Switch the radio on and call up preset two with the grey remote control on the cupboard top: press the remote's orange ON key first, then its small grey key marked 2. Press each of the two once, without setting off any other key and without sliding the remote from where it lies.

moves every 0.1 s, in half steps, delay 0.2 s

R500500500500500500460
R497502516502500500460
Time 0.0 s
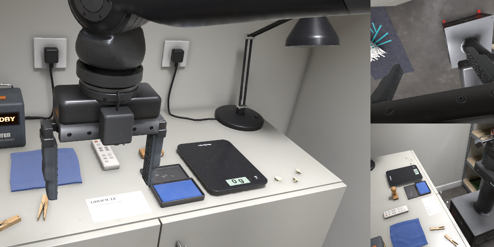C527 R484577348500600500591500542110e576498311

R494508540504498500460
R488514567506498500500
R485520591508496500500
R484522607508496500460
R482524609508496500460
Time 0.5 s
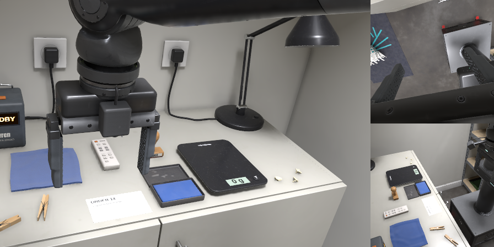C527 R482580361500600504590499544095e570499315

R482524607510496501460
R482526607510496503460
R482526605510496503460
R482528605510496501460
R482528607510496501460
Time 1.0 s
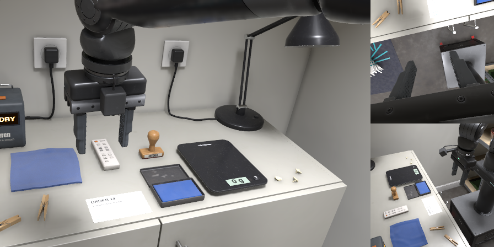C527 R476587391499599511588496547050e557505327

R482530607510496501460
R482532605512496503500
R483534603510496503500
R483534603510494501500
R483536603510494501500
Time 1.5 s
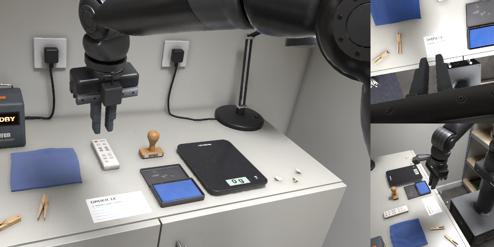C527 R471596419497598520586492550005e545515341

R481538601510496503500
R483540603510496503500
R483542601510496501500
R481546599512496501500
R481552595512496503500
